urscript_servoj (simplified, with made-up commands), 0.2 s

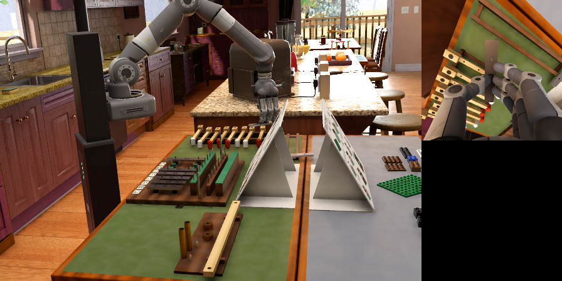R joints 7 42 -14 92 -2 55 57, 634 -175 122, 1 -1 -100, -12 -99 0, 3, tips 0 -14 176, 30 12 178, 0 12 178, -30 12 178. Torso joints 788. Base. Camera -430 -1982 627, 38 88 -27, 91 -41 -6
servoj([0.1206, 0.7315, -0.2405, 1.6064, -0.0388, 0.9580, 0.9869])
rq_move(250)
set_thumb([0.000, -0.014, 0.176])
set_index([0.030, 0.012, 0.178])
set_middle([0.000, 0.012, 0.178])
set_ring([-0.030, 0.012, 0.178])
set_torso([0.788])
set_base([0.000, 0.000, 0.0000])

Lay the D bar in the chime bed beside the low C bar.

servoj([0.1347, 0.6524, -0.2042, 1.7255, -0.0622, 0.9144, 0.8650])
rq_move(255)
set_thumb([0.000, 0.001, 0.169])
set_index([0.030, 0.005, 0.175])
set_middle([0.000, 0.004, 0.175])
set_ring([-0.030, 0.004, 0.175])
set_base([0.000, 0.000, 0.0001])
